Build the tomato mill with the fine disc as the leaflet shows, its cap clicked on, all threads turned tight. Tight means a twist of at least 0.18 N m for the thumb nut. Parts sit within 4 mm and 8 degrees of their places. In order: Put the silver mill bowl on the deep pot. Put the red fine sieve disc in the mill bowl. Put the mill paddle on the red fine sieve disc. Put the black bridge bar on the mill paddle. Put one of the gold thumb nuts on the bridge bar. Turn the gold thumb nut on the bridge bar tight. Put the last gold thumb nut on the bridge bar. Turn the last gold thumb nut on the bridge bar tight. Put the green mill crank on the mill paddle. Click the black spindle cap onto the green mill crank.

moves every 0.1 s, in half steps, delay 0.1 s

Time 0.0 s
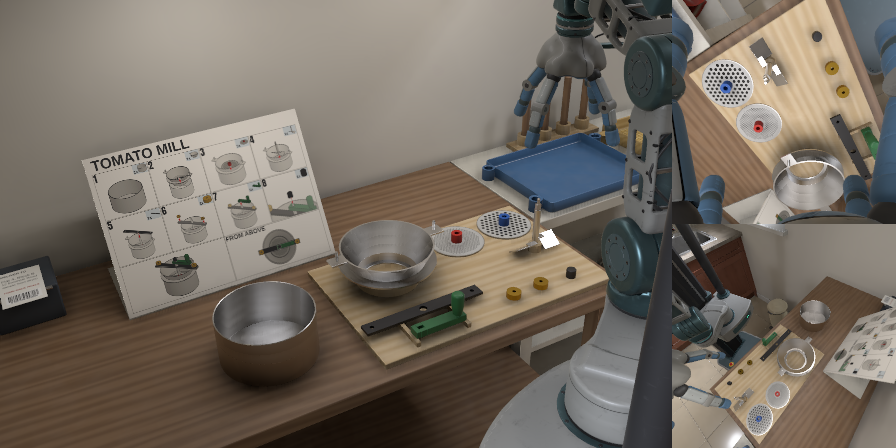C531 R592642559500600500425500434160t500407658i593500658m500593658r407500658e605594490

hold
Rt500498499i503500499m500503499r497500499
Rt500490495i510500495m500510495r490500495
Rt500480488i520500488m500520488r480500488
Rt500476484i524500484m500524484r476500484
Rt500482487i519500486m500519486r481500486
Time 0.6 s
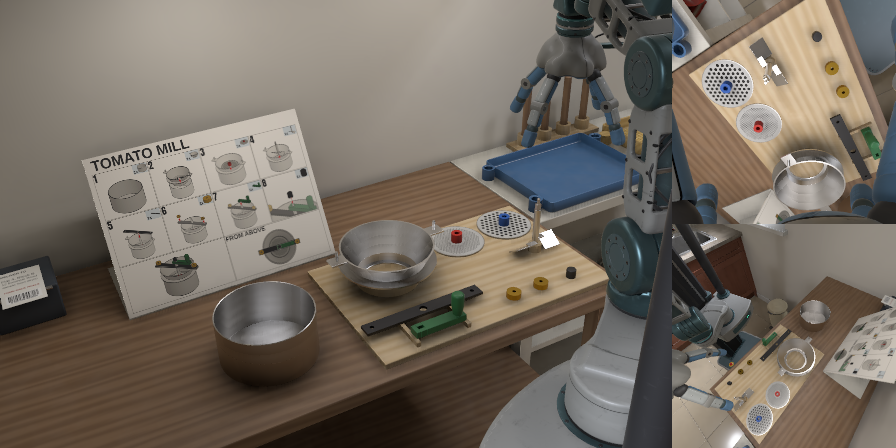C531 R592642559500600500425500434160t500392649i607500650m500607650r393500650e605594490

hold
Ri505500496m500505496r495500496
hold
Rt500501501i499500501m500499501r501500501
R486504499500506500500t500513509i487500509m500487509r513500509
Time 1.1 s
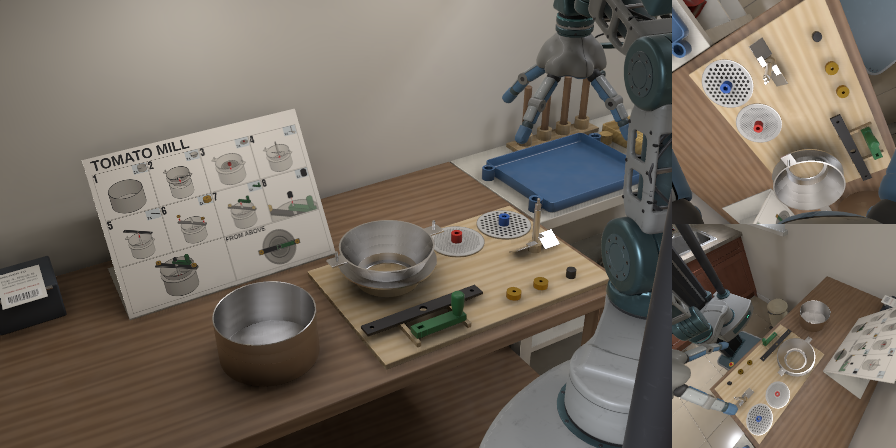C531 R592642559500600500425500434160t500378639i622500639m500622639r378500639e605594490

R464514496500514500500
R432524491500524500500t500510506i489500507m500489507r511500507
R406532487500534500500t500500499i495500502m500495502r505500502
R387540485500542500500t500502501i497500501m500497501r503500501
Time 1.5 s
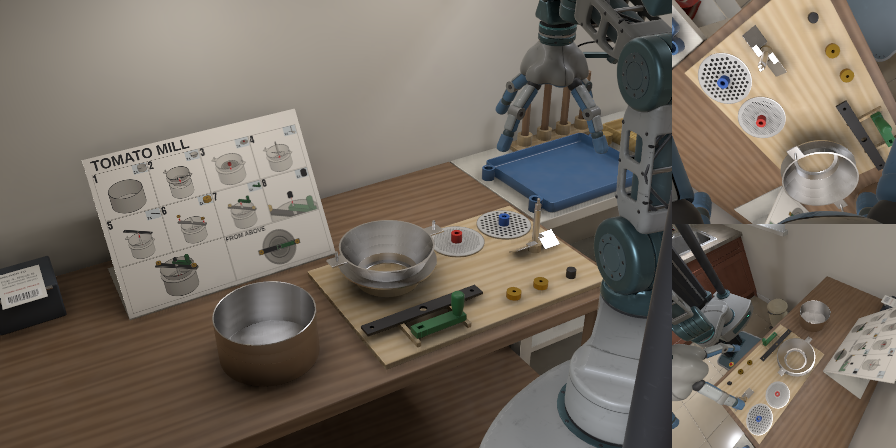C531 R582645558500600500417500444160t500391648i609500648m500609648r391500648e603594490

R378544485500546500500i499500501m500499501r501500501
R374544484500546500500
R373542482500546500500
R375544482500548502500
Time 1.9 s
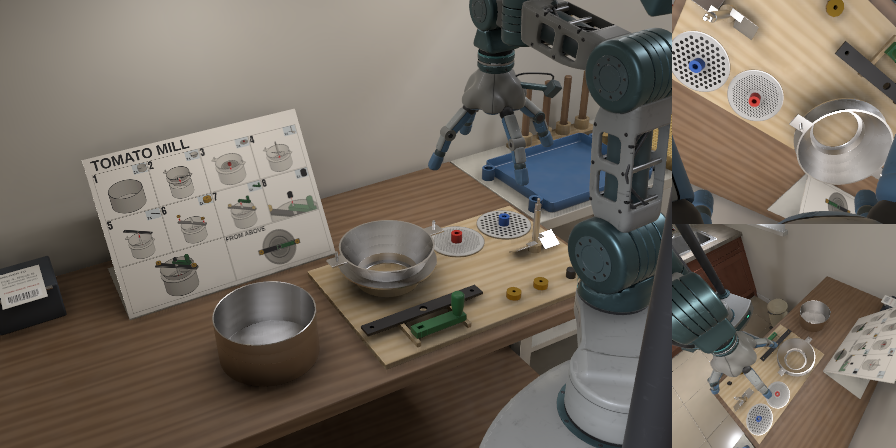C531 R557655554501600500403501474160t500393649i607500649m500607649r393500649e594594491

R374546484500548502500
R374548484500546502500
R376552485500546500500
R388558486502542500500
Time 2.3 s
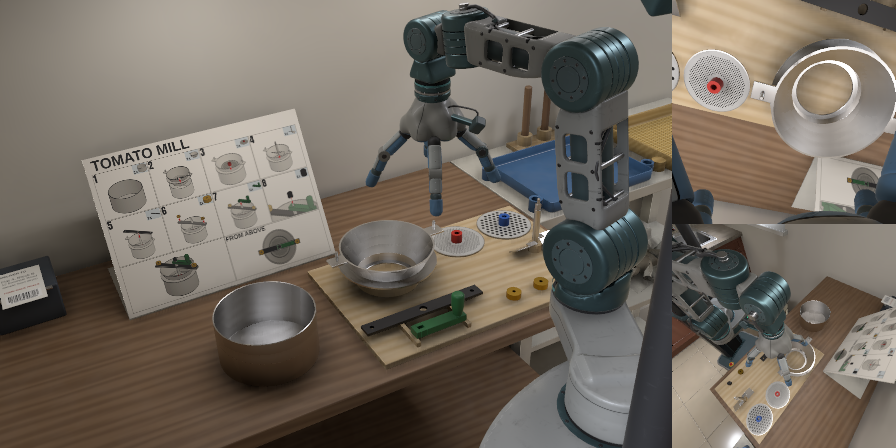C531 R531665551501600500400501509160t500393649i607500649m500607649r393500649e580594496

R406564489502536502500
R436562492502524502500
R468554497500512502500
R490534500
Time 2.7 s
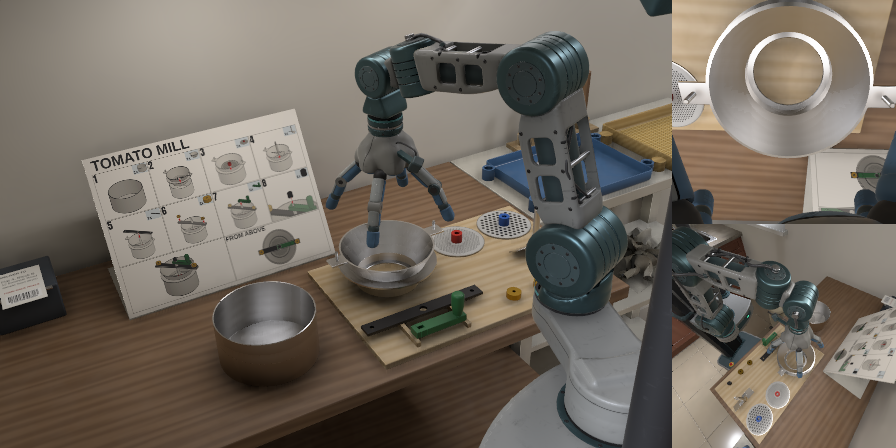C531 R513677548501600500405501531160t500393649i607500649m500607649r393500649e566596500

R500514502
hold
hold
R502502500
R502518500
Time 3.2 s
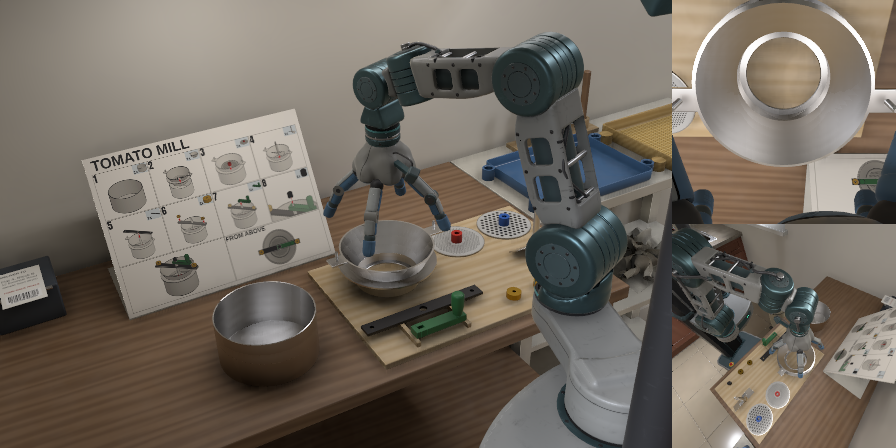C531 R513681549500600500405500532160t500393649i607500649m500607649r393500649e564597502

R500536500
R500548502
R500552502
R500546500
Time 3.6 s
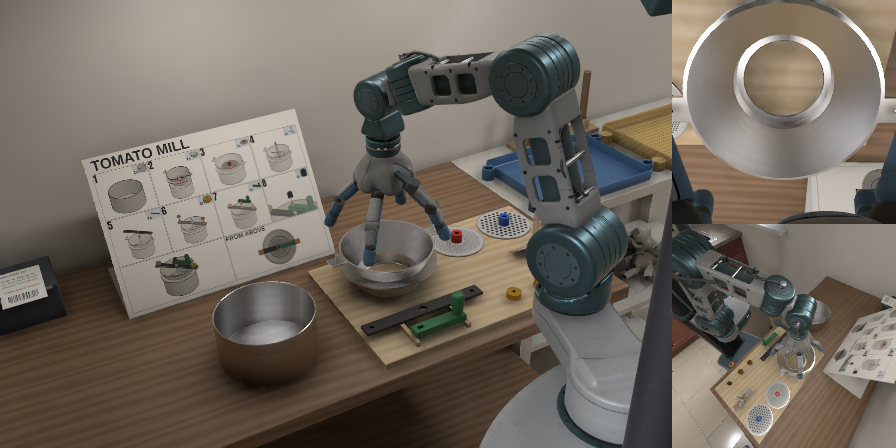C531 R513687549500600500405500532160t500393649i607500649m500607649r393500649e563598503

R500538498
R500520500
hold
hold
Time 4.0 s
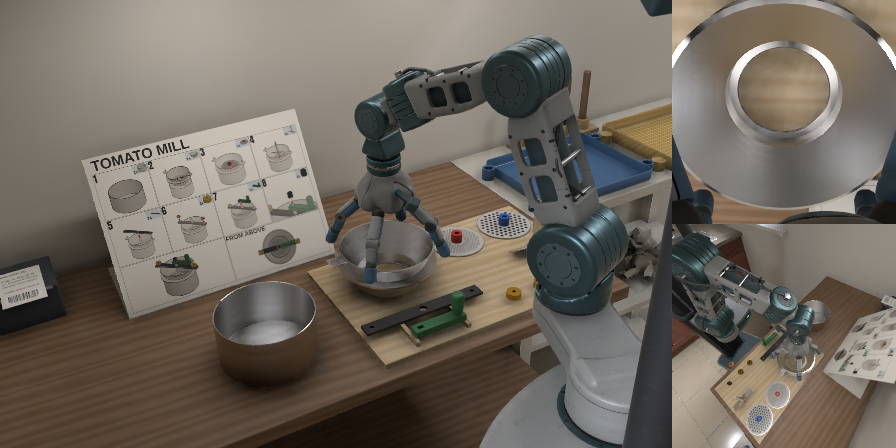C531 R513695549500600500405500532160t500393649i607500649m500607649r393500649e561599505

R500500500
hold
Rt500512507i486500508m500486508r514500508
hold
Rt500511507i487500507m500487507r513500507
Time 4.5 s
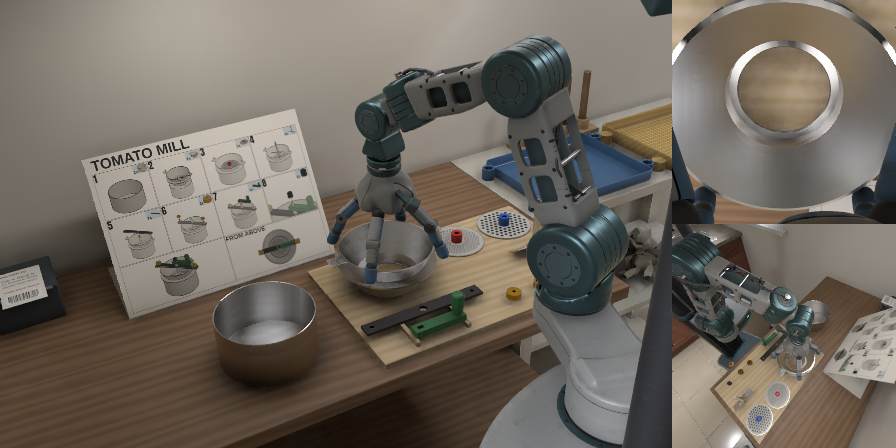C531 R513695549500600500405500532160t500399653i601500653m500601653r399500653e561599505

Rt500504501i499500500m500501499r499500499
Rt500504501i490500504m500489504r511500504
Rt500512504i476500508m500475508r525500508
Rt500519506i464500509m500463509r537500509
Rt500519506
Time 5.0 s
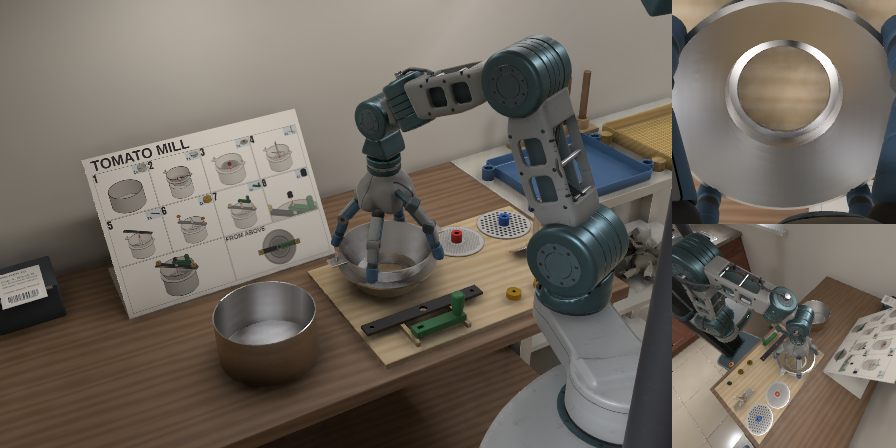C531 R513695549500600500405500532160t500404655i596500656m500596656r404500655e561599505

R500490500m500466508r535500508
R498468500
R490440492
R475416476
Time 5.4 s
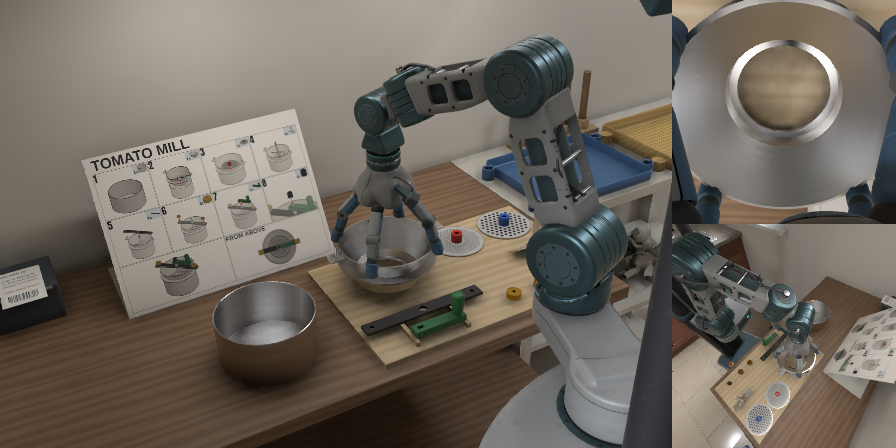C531 R513691549500600500405500532160t500405655i596500656m500596656r404500656e562598504

R450414456e497492475
R429426439500496500500
R416444426
R407458420500496500500
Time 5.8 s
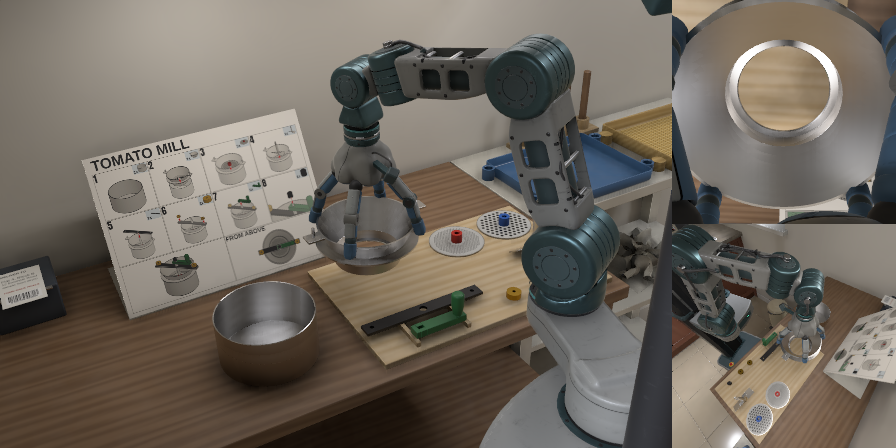C531 R502675539500600500405500530160t500405655i596500656m500596656r404500656e561597499

R406470416500496500500
R406480416500496500500
R406484416500496502500
R404488415500494502500
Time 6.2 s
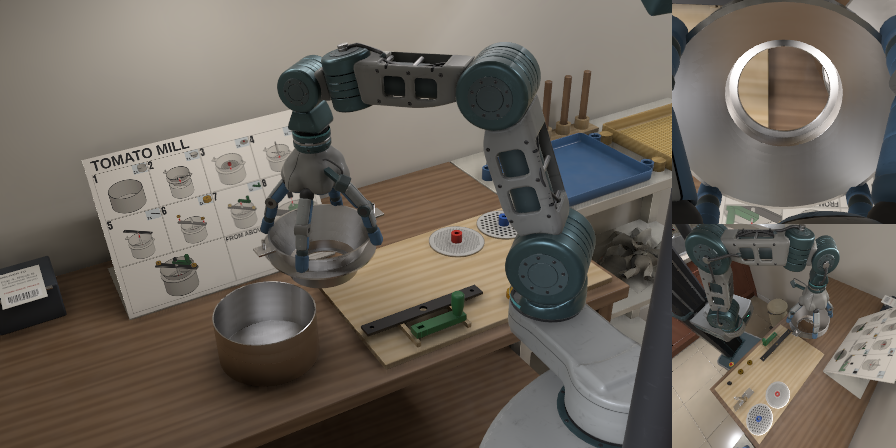C531 R482669521501600500404501528160t500405655i596500656m500596656r404500656e550597494

R409492420
R418500428500496500500
R436510445
R463518465
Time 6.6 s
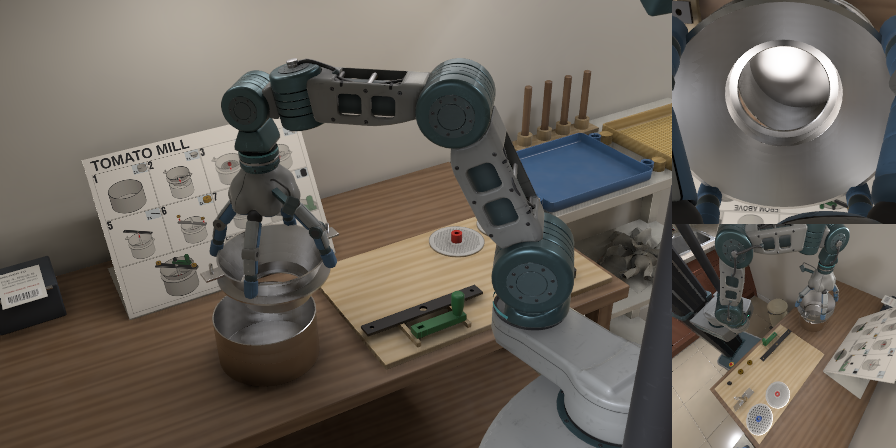C531 R464669505501600500403501525160t500405655i596500656m500596656r404500656e535600488

R483518484500498502500
hold
hold
hold
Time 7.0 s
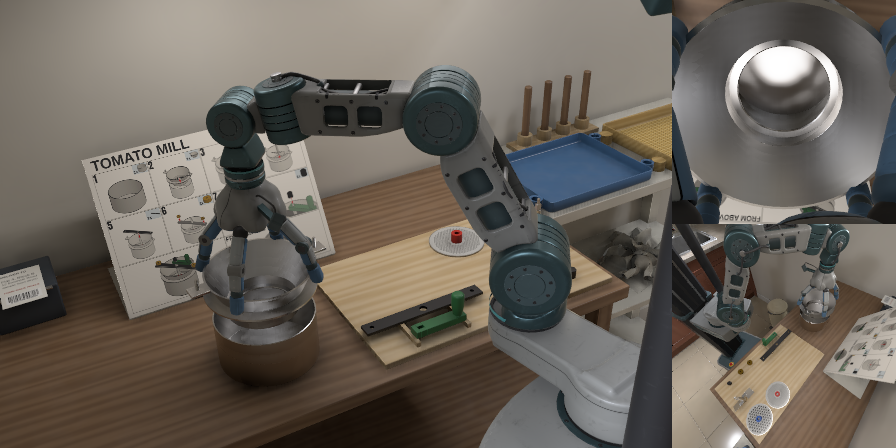C531 R460672502500600500403500525160t500405655i596500656m500596656r404500656e530602486

hold
R500498500
R500508500
R500526500
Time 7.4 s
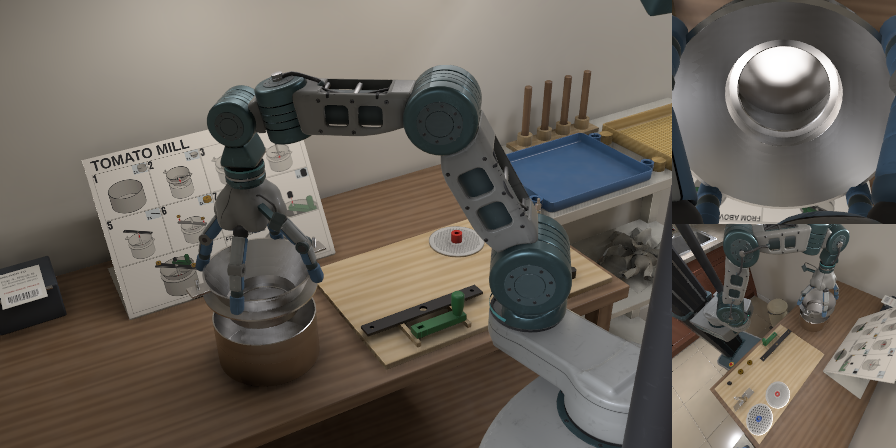C531 R460672502500600500403500525160t500405655i596500656m500596656r404500656e531602486

R502540500
R502546500
R500538500
R500526500
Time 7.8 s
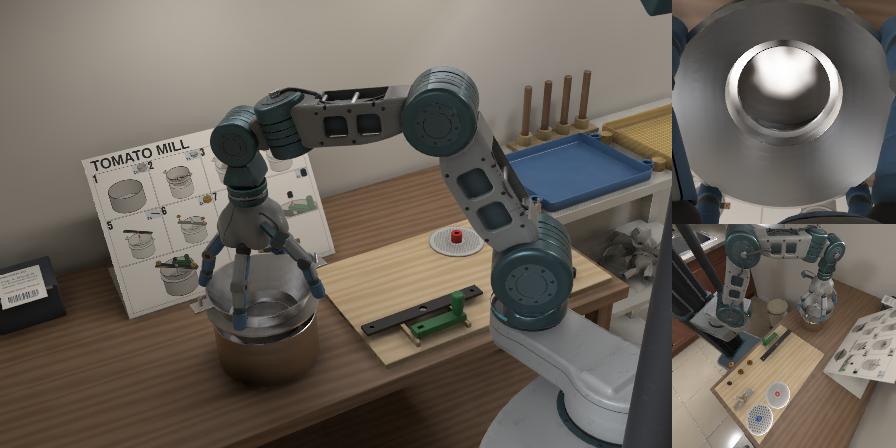C531 R460681502500600500403500525160t500405655i596500656m500596656r404500656e530602487

R500516500
R502512500
R502510500
hold
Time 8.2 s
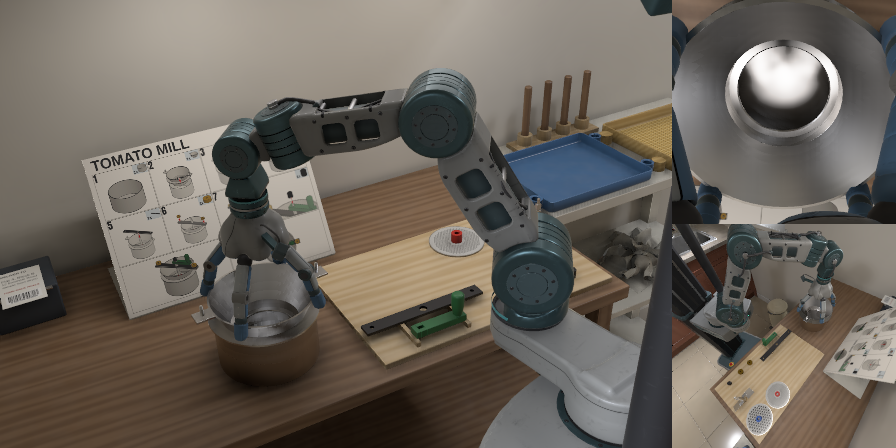C531 R460685502500600500403500525160t500405655i596500656m500596656r404500656e529603487

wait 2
R500500500t500514504i475500507m500475507r526500507
Rt500505502i492500503m500492503r508500503
Rt500499500i501500499m500501500r499500500
Rt500497500i503500498m500503499r497500499
Rt500496499i505500497m500504498r496500498
Rt500489494i513500491m500509494r490500494
Rt500493495i509500494m500507495r493500495
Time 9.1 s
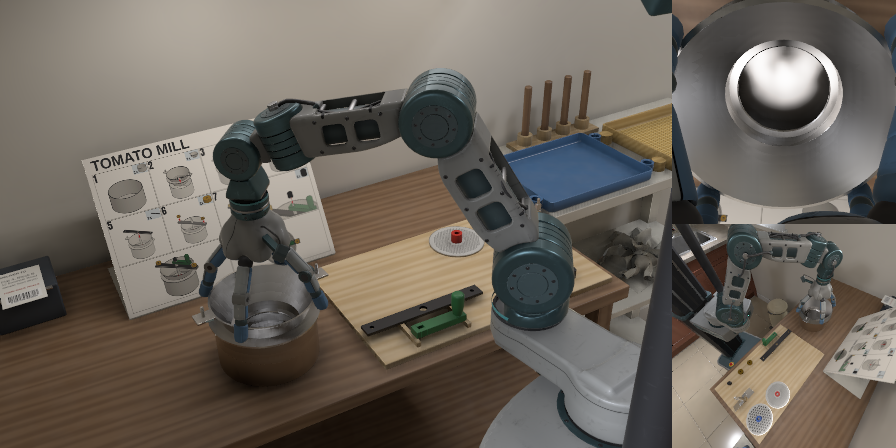C531 R460685502500600500403500525160t500401654i599500654m500599654r401500654e529603487

Rt500497497i503500498m500504497r497500497
Rt500501500i497500502r501500500
Rt500501501m500499501r501500501
R500496500
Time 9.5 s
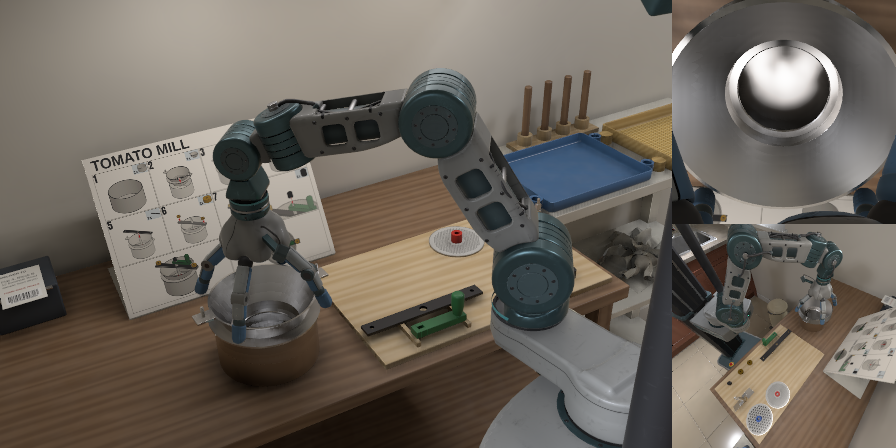C531 R460685502500600500403500525160t500395650i605500650m500605650r395500650e529603487

R500484500
R500470500
R500456500
R500450500
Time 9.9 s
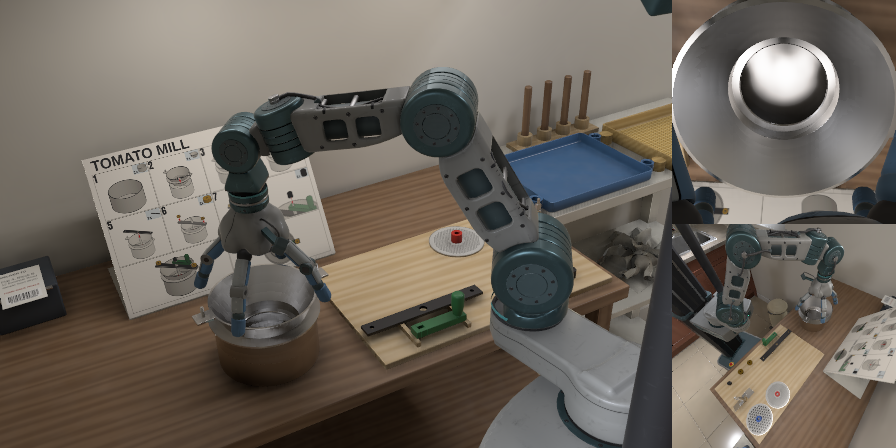C531 R460681502500600500403500525160t500395651i604500650m500605651r395500651e530603487

R500456500
R500468500
R500482500
hold
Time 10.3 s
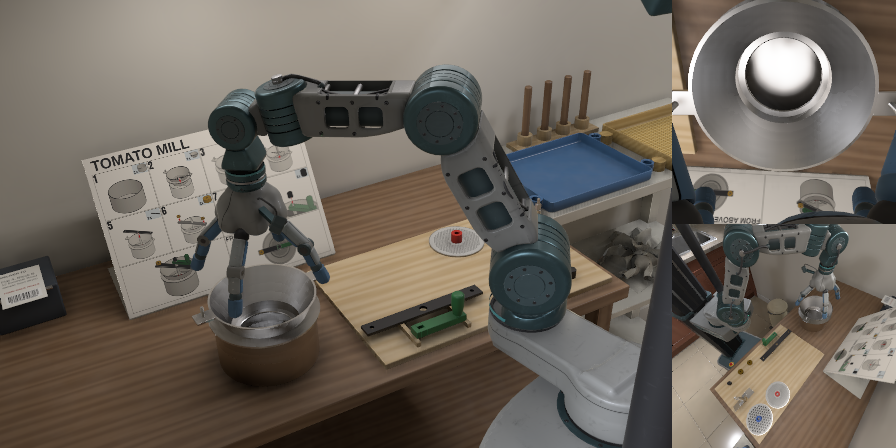C531 R460673502500600500403500525160t500395651i604500650m500605651r395500651e531602486

hold
hold
R507482506t500513507i491500507m500488507r512500507
R517468514
R545472539t500512505i489500506m500488505r512500505
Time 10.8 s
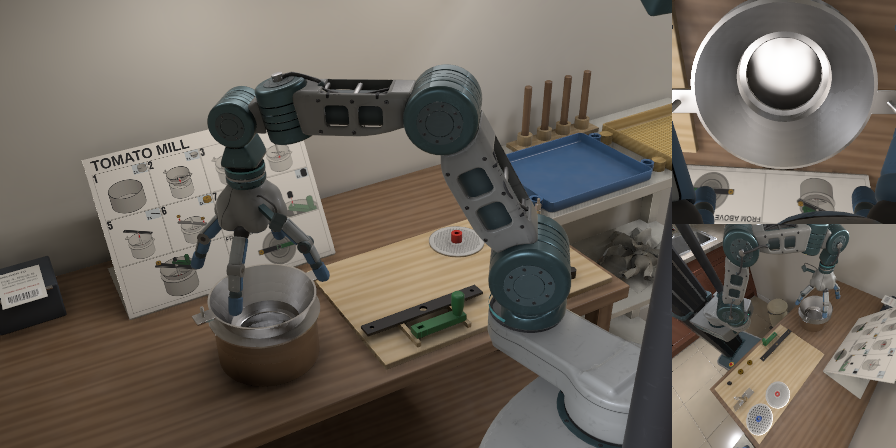C531 R461671502500600500403500524160t500398653i603500652m500602652r398500652e531601486

R572488561t500510501i484500502m500488502r512500502
R592502576t500512500i486500501m500487501r513500501e575488533
R597512581t500512500i489500500m500488500r512500500
R596518583t500512500i489500500m500489500r511500500
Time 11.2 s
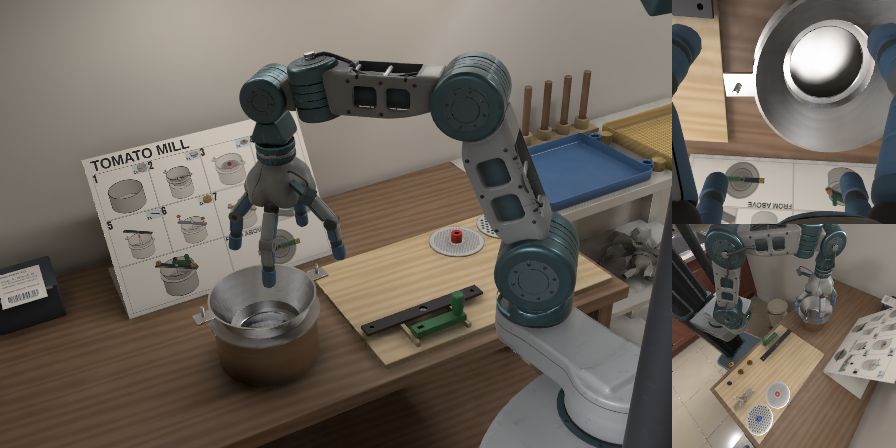C531 R474668513500600500403500524151t500415658i585500658m500586658r414500658e542598490

R597520581t500512500i489500500m500490500r511500500
R599522581t500512500i489500500m500489500r511500500
R599524581t500512500i489500500m500489500r511500500
R597524581t500512500i489500500m500490500r511500500
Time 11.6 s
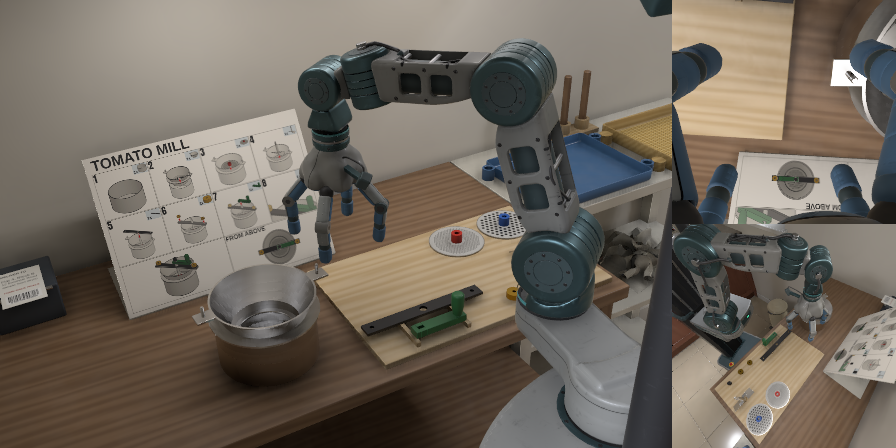C531 R494672530500600500403500524122t500431658i573500658m500572658r428500658e557597496

R597524581t500512500i489500500m500489500r511500500
R597522581t500512500i489500500m500489500r511500500
R599524581t500512500i489500500m500489500r511500500
R597526581t500512500i489500500m500489500r512500500
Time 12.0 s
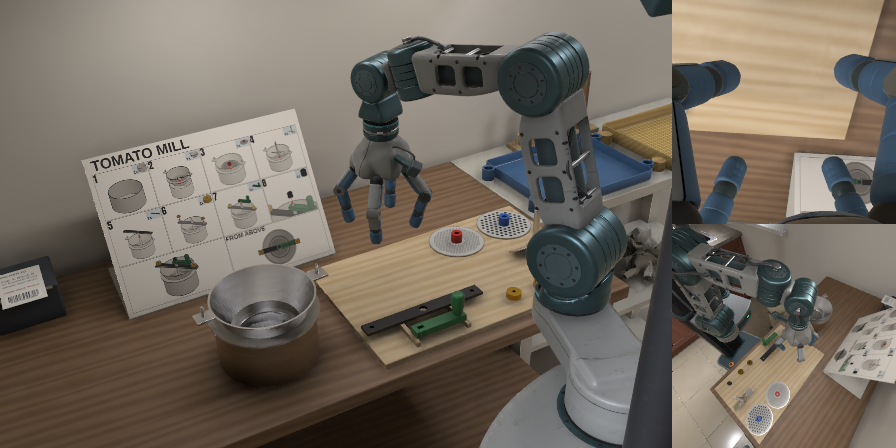C531 R514677548500600500403500524094t500446658i560500658m500560658r441500658e567596500

R597528581t500512500i488500500m500488500r512500500
R595532580t500513500i487500500m500487500r513500500
R591538578t500513499i487500499m500487499r513500499
R581544569t500506499i486500499m500487499r514500499
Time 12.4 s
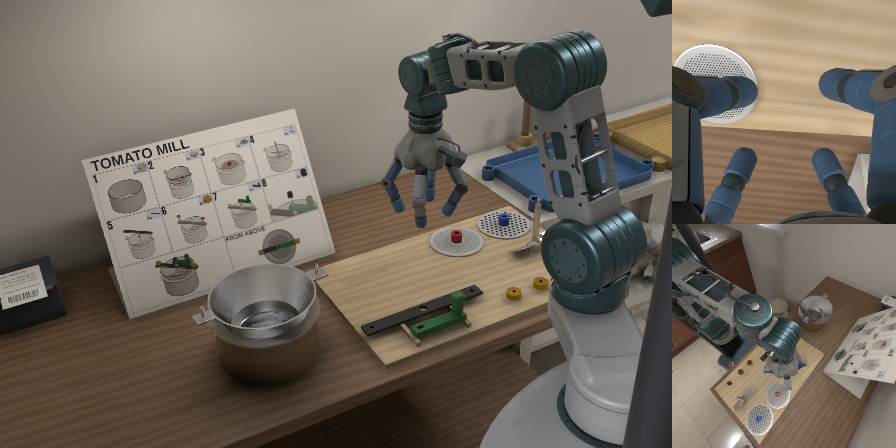C531 R535683565500600499403500524065t500462658i546500658m500546658r455500658e574598508

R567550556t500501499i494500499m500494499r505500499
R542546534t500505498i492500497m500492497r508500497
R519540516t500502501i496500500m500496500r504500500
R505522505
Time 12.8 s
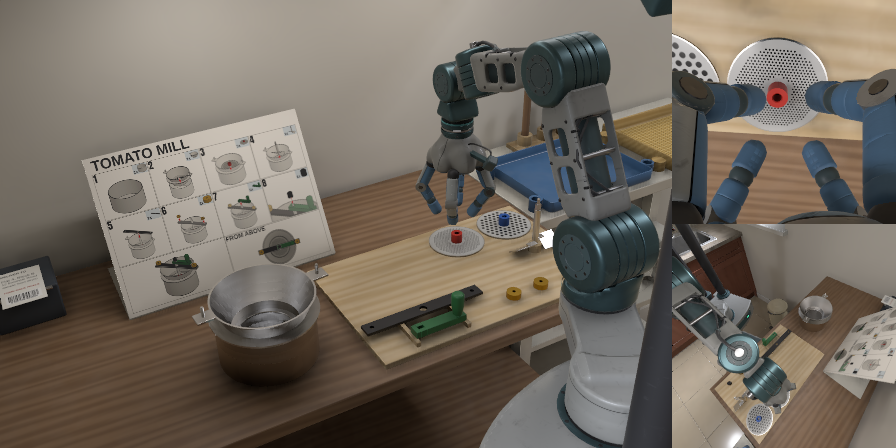C531 R549693576500600499403500524046t500469656i534500657m500534657r466500657e577601516

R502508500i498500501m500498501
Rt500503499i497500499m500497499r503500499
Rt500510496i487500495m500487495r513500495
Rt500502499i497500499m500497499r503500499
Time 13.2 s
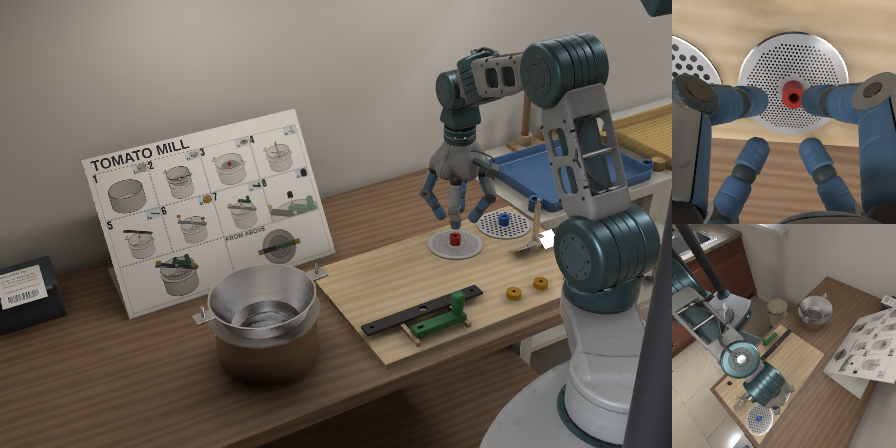C531 R549696577500600500403500524041t500471657i530500657m500531657r470500657e577602517

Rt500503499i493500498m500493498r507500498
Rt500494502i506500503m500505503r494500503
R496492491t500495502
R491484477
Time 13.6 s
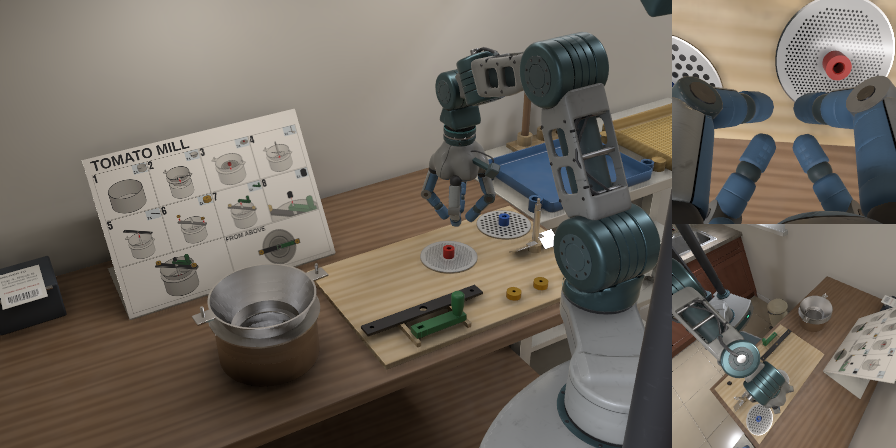C531 R549696577500600500403500525030t500475656i524500655m500524655r477500655e577602517

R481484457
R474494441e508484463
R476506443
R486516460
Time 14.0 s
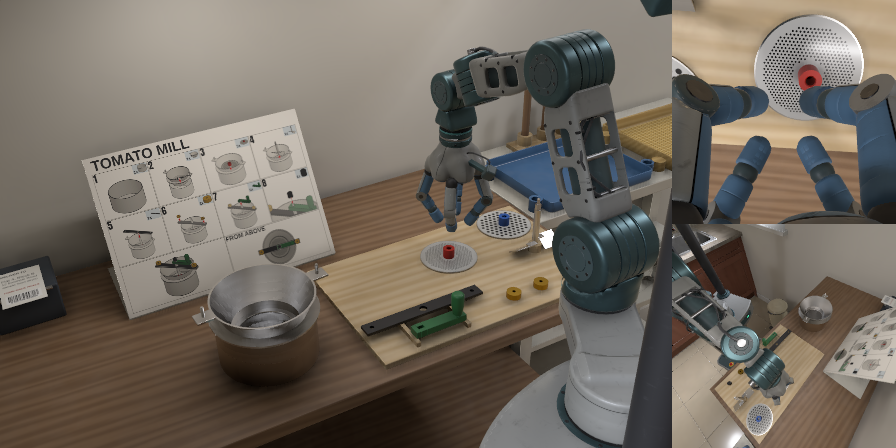C531 R546694569500600500403500524039t500471658i529500657m500529657r471500657e578599511

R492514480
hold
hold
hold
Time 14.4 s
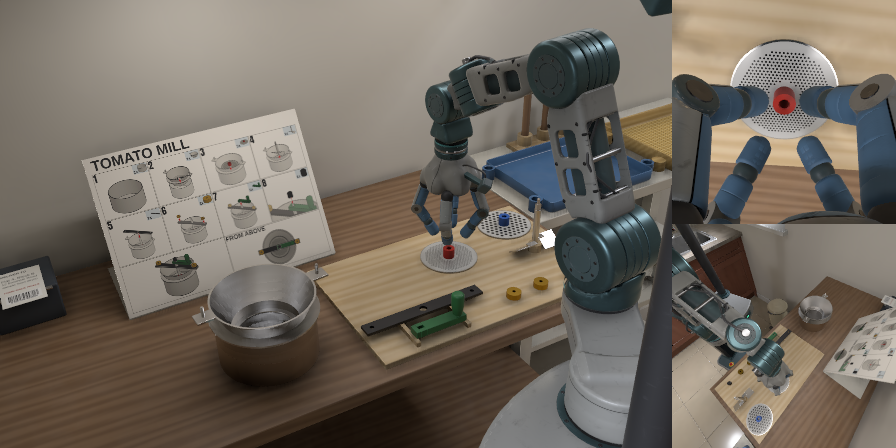C531 R544696563500600500403500525039t500471658i530500657m500529657r471500657e578598509

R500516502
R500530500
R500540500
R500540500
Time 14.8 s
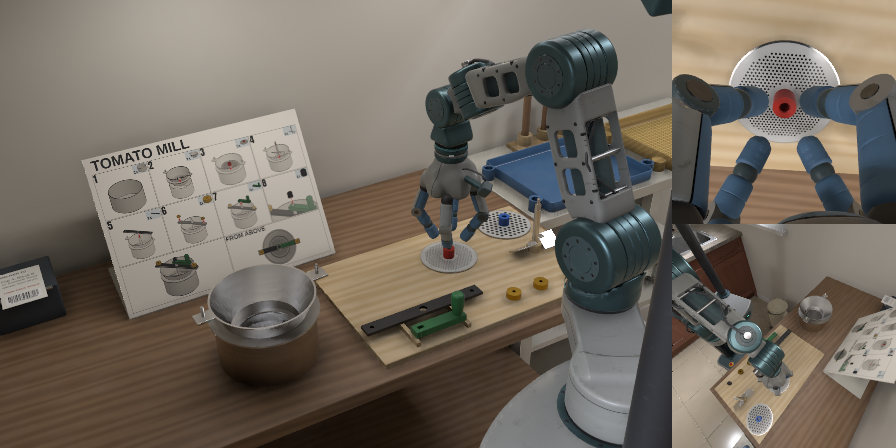C531 R544699564500600500403500525039t500471658i530500657m500529657r471500657e577599510

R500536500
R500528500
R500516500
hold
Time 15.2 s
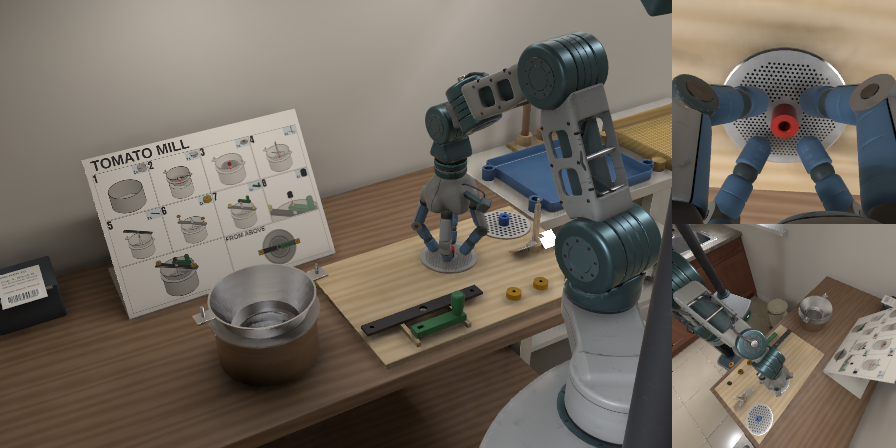C531 R544706564500600500403500525039t500471658i530500657m500529657r471500657e576601513

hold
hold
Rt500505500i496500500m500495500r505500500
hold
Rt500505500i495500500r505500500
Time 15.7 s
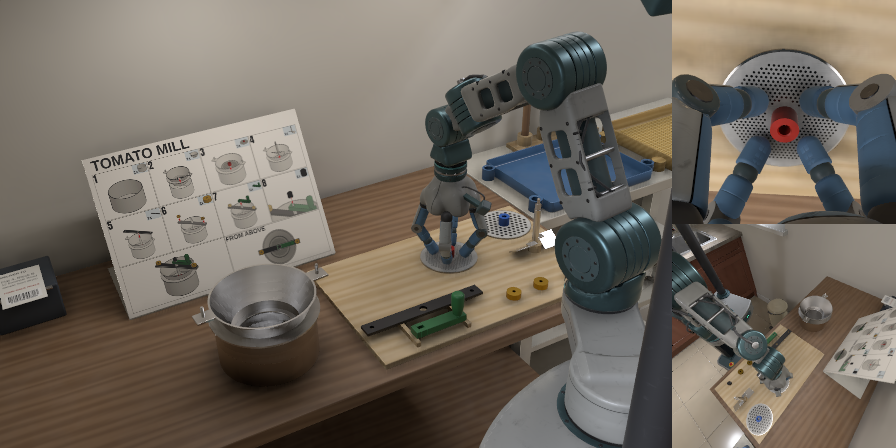C531 R544707564500600500403500525037t500472658i529500657m500528657r472500657e575601513

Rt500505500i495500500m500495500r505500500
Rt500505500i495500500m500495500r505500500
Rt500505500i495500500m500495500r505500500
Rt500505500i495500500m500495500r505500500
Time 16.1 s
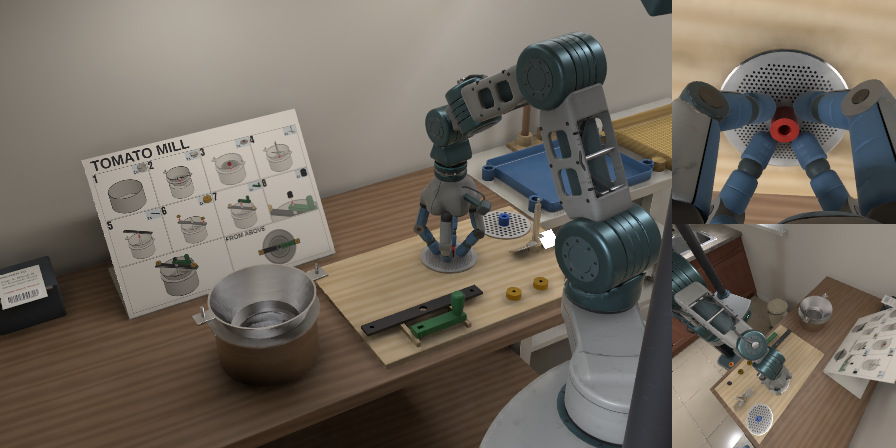C531 R544707564500600500403500525024t500479658i523500657m500522657r478500657e575601513

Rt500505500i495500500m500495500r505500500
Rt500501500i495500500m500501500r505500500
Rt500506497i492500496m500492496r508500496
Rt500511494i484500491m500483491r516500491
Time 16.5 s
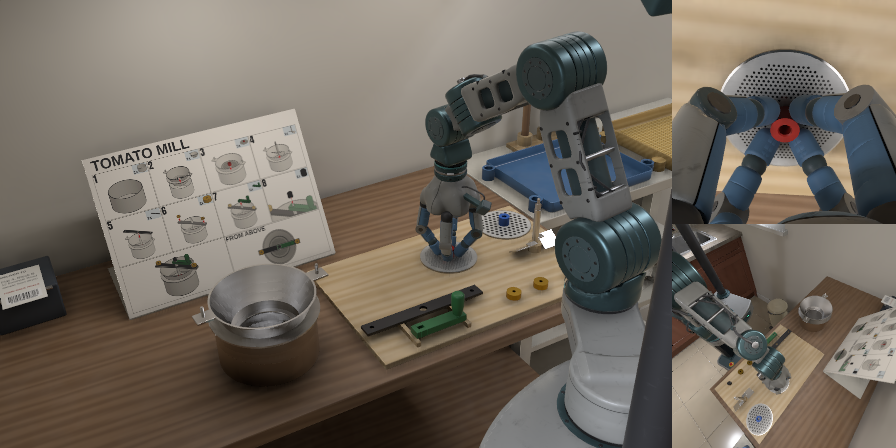C531 R544707564500600500403500525019t500482659i519500658m500519658r482500658e575601513

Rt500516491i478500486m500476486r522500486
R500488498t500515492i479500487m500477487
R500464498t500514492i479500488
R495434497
